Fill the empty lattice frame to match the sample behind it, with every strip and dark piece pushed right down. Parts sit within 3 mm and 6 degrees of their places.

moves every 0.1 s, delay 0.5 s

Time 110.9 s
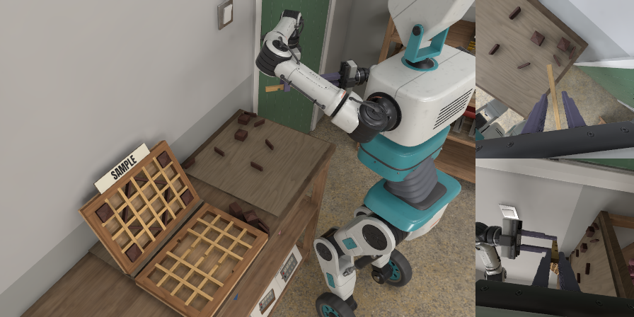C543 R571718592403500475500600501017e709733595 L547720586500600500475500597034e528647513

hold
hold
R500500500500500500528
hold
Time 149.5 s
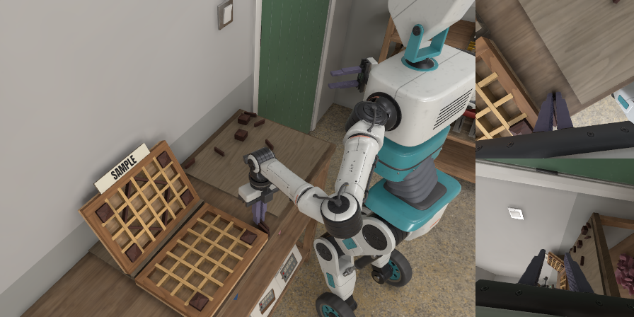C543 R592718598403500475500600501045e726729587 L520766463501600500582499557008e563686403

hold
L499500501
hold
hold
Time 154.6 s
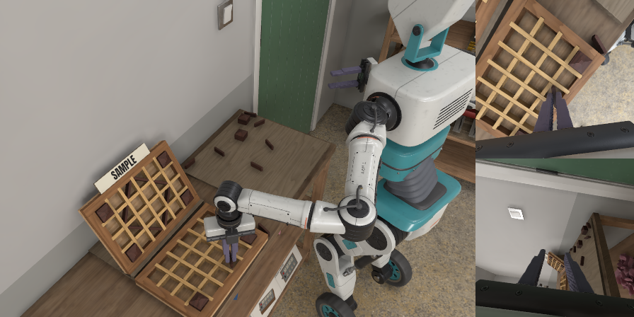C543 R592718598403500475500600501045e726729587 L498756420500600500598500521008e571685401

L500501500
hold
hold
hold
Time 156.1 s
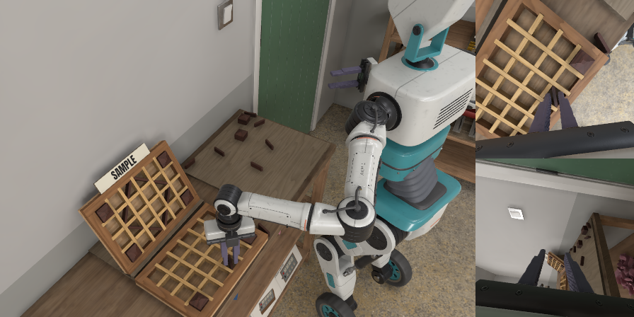C543 R592718598403500475500600501045e726729587 L498759420500600500598500521018e571687401

hold
L500503500
hold
hold
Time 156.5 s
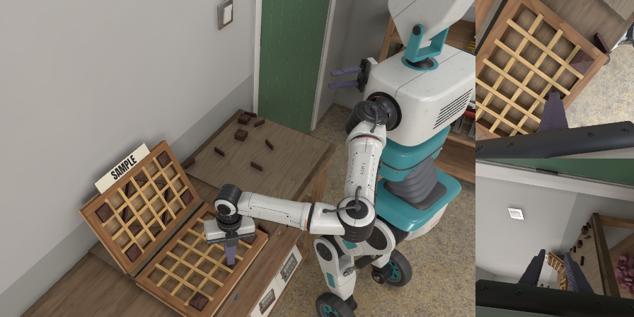C543 R592718598403500475500600501045e726729587 L498759420500600500598500521000e571686401

L501493501500499500500
L503483503500498500500e503500499
L511479514500494500500
L521482526500490500514
L528489534500486500500e513500497
L531496538500483500500e512504498
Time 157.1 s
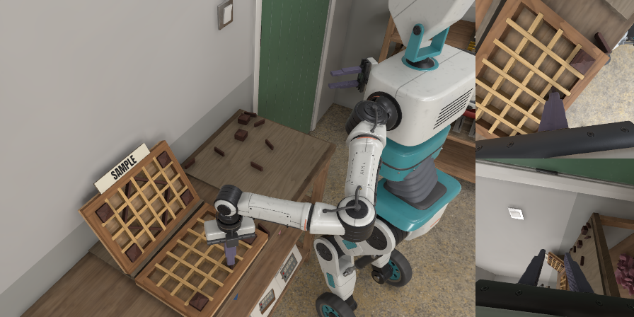C543 R592718598403500475500600501045e726729587 L498759420500600500598500522000e571686401

L533499541500483499500e508506499
L533502540501483499500e505504500
L529506536501485499500e502503500
L524509530500487499500e497503501
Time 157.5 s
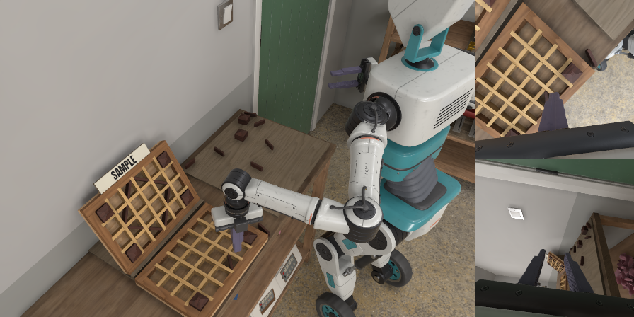C543 R592718598403500475500600501045e726729587 L505751428500600500595500532000e574685400

L516511521500492499500e497505501
L508512511501496500500
L503508504
hold
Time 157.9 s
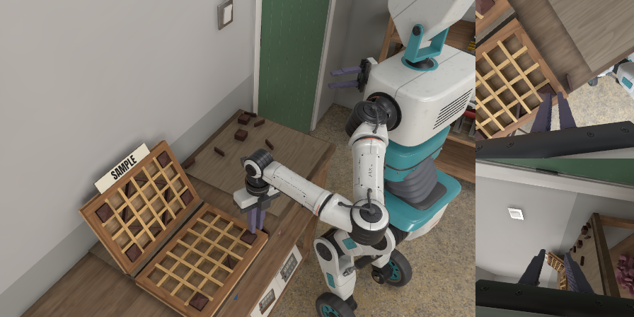C543 R592718598403500475500600501045e726729587 L518751445499600500583501555014e578687399

hold
L500506500
L500513500
L500516500
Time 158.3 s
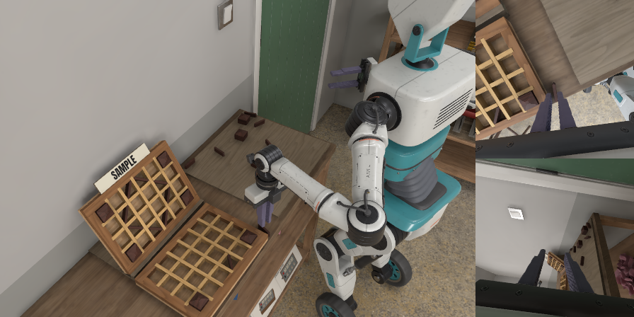C543 R592718598403500475500600501045e726729587 L524756453500600500577501564014e577689400

L500515500
L500511500
L500507500
hold
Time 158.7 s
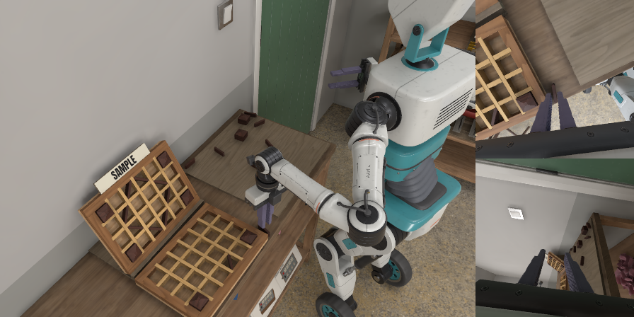C543 R592718598403500475500600501045e726729587 L524758453500600500577500564014e577689400

L500501500
L500500500500500500486
hold
hold
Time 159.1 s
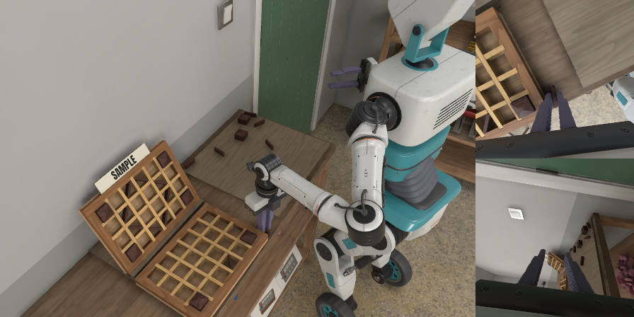C543 R592718598403500475500600501045e726729587 L524764453500600500577500564014e577689400

hold
hold
hold
hold
hold
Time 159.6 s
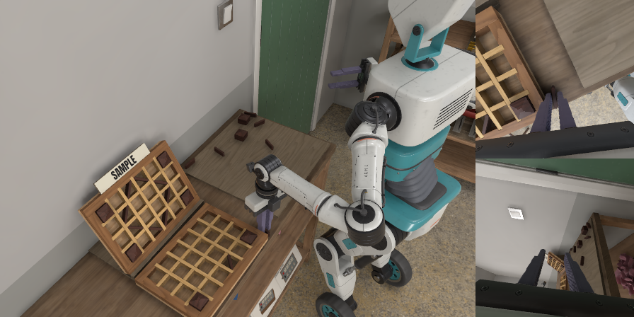C543 R592718598403500475500600501045e726729587 L524764453500600500577500564009e577689400

L500490500e501501500
L499478499e502501500
L494469496500501500500e498499501
L486467491500503499500e492495501
L472475482500506499500e487496502
L461485475500509500500e484496503
L455493471500510500500e480494504
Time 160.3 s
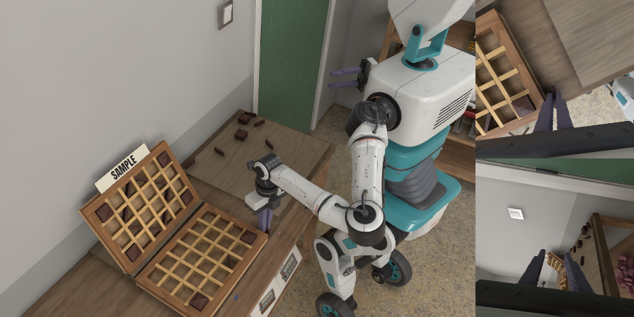C543 R591718598403500475500600501045e726729587 L524761453500600500577500564008e577689400

L454498470499510501500e479495505
L454500470499510501500e476494507
L454500470499510501500e474495509
L454500469499511501500e472495511
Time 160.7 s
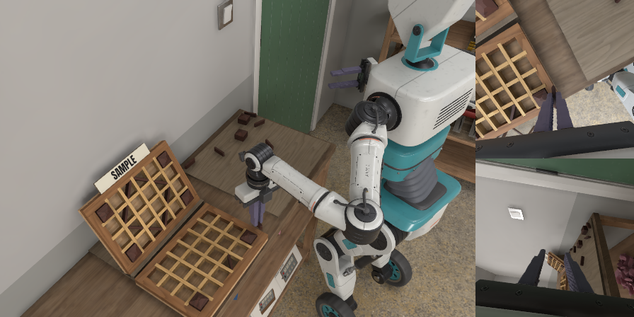C543 R592718598403500475500600501045e726729587 L515749447501600501581499559008e575688400

L453501469499511501500e471493513
L453502470499510501500e469492516
L455504471499510502500e466492519
L460509473499509502500e469492520
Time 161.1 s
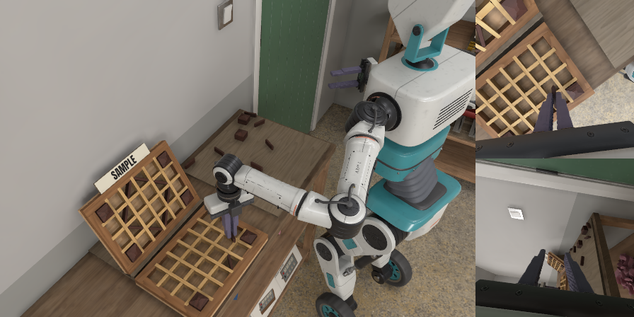C543 R592718598403500475500600501045e726729587 L496748434501600501589498546008e565685402

L467513477498507501500e470492522
L478514485498505501500
L488513492
L496509496
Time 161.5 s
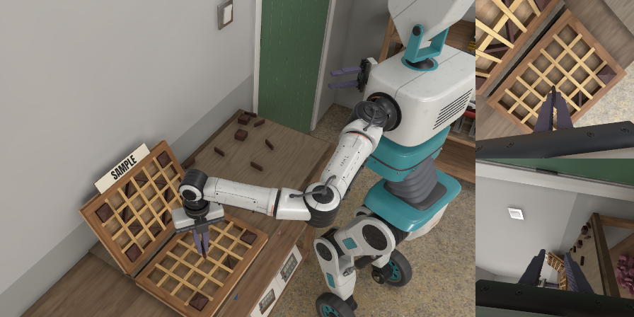C543 R592718598403500475500600500045e726729587 L476748421502600501595498531008e551682408

hold
hold
hold
hold
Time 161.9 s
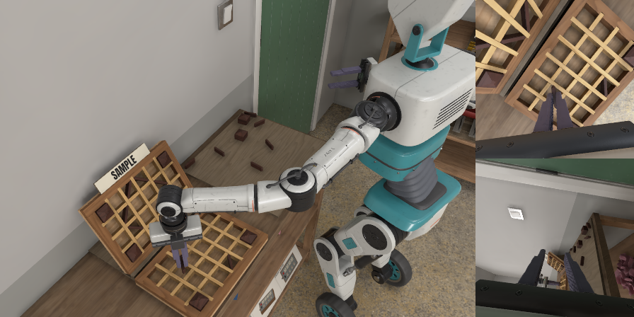C543 R591718598403500475500600501045e726729587 L464753413501600501598499522008e539679417

L500502500
L500505500
L500506500
L500506500
L500506500
